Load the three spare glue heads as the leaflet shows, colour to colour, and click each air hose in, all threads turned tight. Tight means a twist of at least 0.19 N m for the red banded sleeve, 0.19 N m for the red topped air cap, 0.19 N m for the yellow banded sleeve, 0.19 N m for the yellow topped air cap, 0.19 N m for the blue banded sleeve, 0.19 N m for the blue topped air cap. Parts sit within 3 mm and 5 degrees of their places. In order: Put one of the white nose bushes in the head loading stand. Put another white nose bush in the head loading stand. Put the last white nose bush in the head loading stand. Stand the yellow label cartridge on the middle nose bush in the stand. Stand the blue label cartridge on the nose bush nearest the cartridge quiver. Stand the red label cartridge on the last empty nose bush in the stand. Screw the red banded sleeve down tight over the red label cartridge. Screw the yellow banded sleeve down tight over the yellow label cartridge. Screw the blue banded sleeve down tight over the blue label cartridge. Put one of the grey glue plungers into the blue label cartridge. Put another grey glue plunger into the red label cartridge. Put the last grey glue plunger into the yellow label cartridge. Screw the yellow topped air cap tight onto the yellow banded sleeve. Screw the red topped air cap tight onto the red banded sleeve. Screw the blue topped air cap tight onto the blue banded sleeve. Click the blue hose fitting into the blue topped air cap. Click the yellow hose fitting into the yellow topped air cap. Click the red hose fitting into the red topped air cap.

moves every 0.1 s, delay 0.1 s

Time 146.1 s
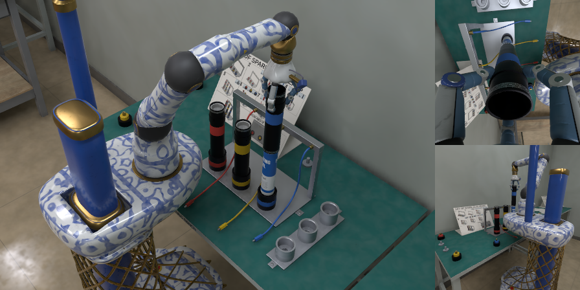C542 R545733559499600501401499485050t500469645i528518646m470519646e482672506

R500528500
R500536500
R500542500
R499544500
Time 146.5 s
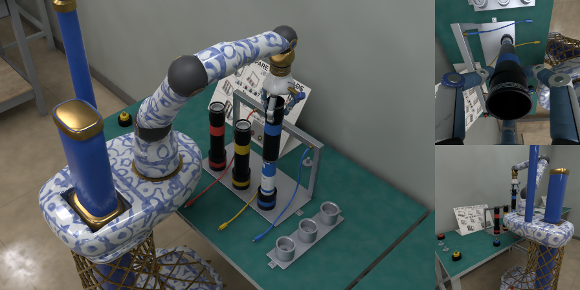C542 R545745559499600501401499485050t500469645i528518646m470519646e485674505

R499544500t500528487i460481476m540480476
R499544500
R499543501
R499538500
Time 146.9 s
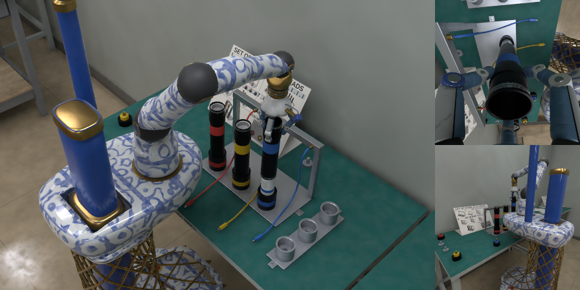C542 R544765560499600501401499486050t500469645i528518646m470519646e491678503

R499533500
R499523500
R499514500
R500505500
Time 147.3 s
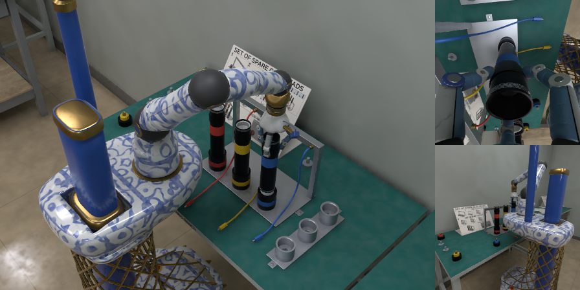C542 R544780560499600501401499485050t500469645i528518646m470519646e497681503

hold
R500499500
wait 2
R501500500501500500500
R502502500
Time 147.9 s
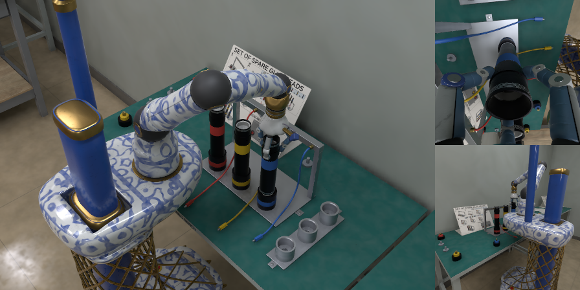C542 R544782560499600501401499486050t500469645i528518646m470519646e497682503

R501503499
R500504500
R500505500
R500505500
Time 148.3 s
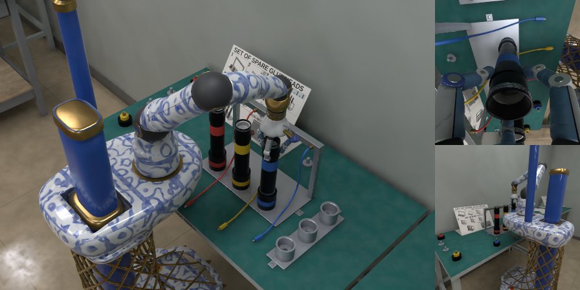C542 R545783560499600501401499486050t500469645i528518646m470519646e498683503

R500504500
R500504500
R500505500
R500505500
